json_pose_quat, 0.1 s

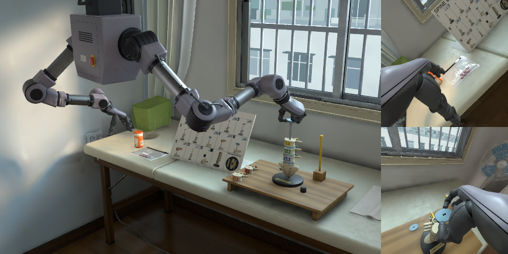R 546 -514 316, 20 32 -93, 80 -60 -3, 18, tips 16 23 108, 23 68 110, 5 44 67, -12 42 59, -27 39 54. L 200 305 145, 0 0 -100, -100 0 0, 96, tips 15 12 123, 26 -105 124, 5 -106 125, -16 -106 122, -40 -102 103. Base. Camera -850 -1684 866, 57 76 -30, 80 -61 -1
{"right": {"position": [0.546, -0.514, 0.316], "rotation": [0.100, -0.880, -0.436, -0.162], "gripper": 0.018, "thumb": [0.016, 0.023, 0.108], "index": [0.023, 0.068, 0.110], "middle": [0.005, 0.044, 0.067], "ring": [-0.012, 0.042, 0.059], "little": [-0.027, 0.039, 0.054]}, "left": {"position": [0.200, 0.305, 0.145], "rotation": [0.001, -0.707, 0.707, 0.000], "gripper": 0.096, "thumb": [0.015, 0.012, 0.123], "index": [0.026, -0.105, 0.124], "middle": [0.005, -0.106, 0.125], "ring": [-0.016, -0.106, 0.122], "little": [-0.040, -0.102, 0.103]}, "base": [0.000, 0.000, 0.000]}

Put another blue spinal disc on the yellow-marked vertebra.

{"right": {"position": [0.546, -0.514, 0.307], "gripper": 0.015, "thumb": [0.016, 0.025, 0.108], "index": [0.023, 0.066, 0.109], "little": [-0.028, 0.039, 0.054]}}
